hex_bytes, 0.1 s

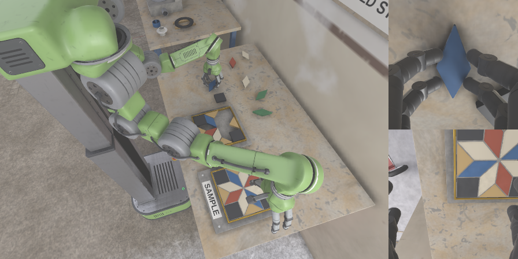R 186 675 163, -1 100 0, -29 0 96, 126, tips 18 -74 147, 18 74 147, -18 74 147, -18 -74 147. L 48 843 863, 0 100 0, 91 0 -42, 25, tips 18 21 147, 18 -19 147, -18 -20 146, -18 20 146. Base. Camera 867, -5 83 55, 100 6 0

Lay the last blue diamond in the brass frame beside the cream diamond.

8008008008008008000008008008008008008008008008008008008007FB7FF801800800800F6D8008697EA8007B17EF8007AD7EA8008537ED800800800
